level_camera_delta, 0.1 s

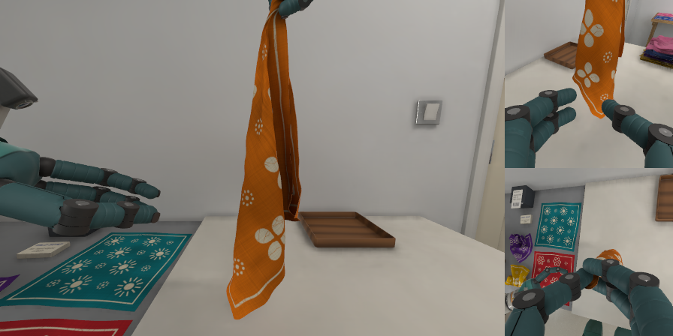R 34 -172 247, -33 88 36, 94 29 16, 0, tips 0 -4 143, 12 2 144, -12 7 146. L -121 68 187, 79 38 48, 51 2 -86, 26, tips 0 22 146, 12 -21 147, -12 -21 147. Base. Head 0 8. Camera 1084, 0 14 99, 100 0 0

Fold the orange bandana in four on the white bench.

R499500501497511504500t500510495i500494498m500488495 Lt500500500i500500500m500500500 B500500500
